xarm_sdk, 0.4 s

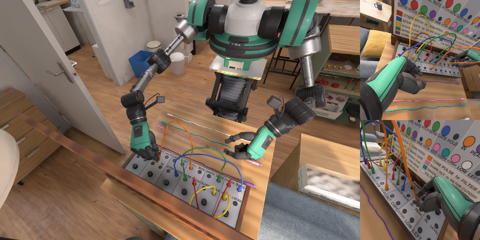R 664 -109 115, 0 35 -94, 89 42 16, 0, tips 13 37 124, 17 57 125, 7 45 66, -10 42 58, -21 41 53. L 550 112 161, -3 -82 -56, -92 -20 33, 7, tips 15 -31 124, 16 -63 125, 7 -43 74, -10 -40 66, -22 -39 59. Base. Camera 877 145 635, -57 -37 -73, -46 88 -8
right.set_servo_cartesian([664.1, -109.4, 114.7, 170.3, -18.1, 118.3])
right.set_gripper_position(0)
right.move_thumb(13.1, 36.6, 123.9)
right.move_index(16.6, 56.7, 125.4)
right.move_middle(6.9, 44.6, 66.1)
right.move_ring(-9.8, 42.1, 58.4)
right.move_little(-21.2, 40.6, 53.0)
left.set_servo_cartesian([549.8, 112.3, 160.7, 149.6, -49.1, -54.0])
left.set_gripper_position(62)
left.move_thumb(15.3, -31.0, 124.1)
left.move_index(15.7, -62.7, 124.9)
left.move_middle(6.6, -43.2, 73.6)
left.move_ring(-9.8, -39.9, 65.8)
left.move_little(-21.6, -39.2, 59.2)
base.move(0.0, 0.0, 0.0)

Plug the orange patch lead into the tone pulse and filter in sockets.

right.set_servo_cartesian([656.6, -111.8, 115.2, 166.6, -4.0, 127.0])
right.move_thumb(14.3, 42.1, 122.9)
right.move_index(17.3, 51.3, 123.6)
right.move_middle(6.9, 44.6, 66.3)
right.move_ring(-9.9, 42.1, 58.3)
right.move_little(-20.8, 40.7, 53.1)
left.set_servo_cartesian([549.7, 112.3, 160.7, 149.6, -49.1, -54.0])
left.set_gripper_position(60)
left.move_thumb(15.1, -30.9, 124.1)
left.move_index(15.8, -61.7, 124.9)
left.move_middle(6.6, -42.9, 73.1)
left.move_ring(-9.8, -40.1, 65.1)
left.move_little(-21.3, -39.2, 59.0)
